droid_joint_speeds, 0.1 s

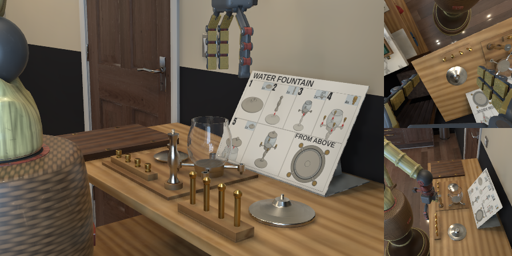R joints 7 -6 20 110 0 56 -9, 468 -57 332, 0 0 -100, -4 100 0, 131. Torso joints 266. Camera 158 -968 446, 24 94 -23, 97 -25 0

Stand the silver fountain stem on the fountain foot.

[-0.38, -0.08, 0.09, 0.15, 0.08, -0.17, -0.29, 0.31, 0.000]
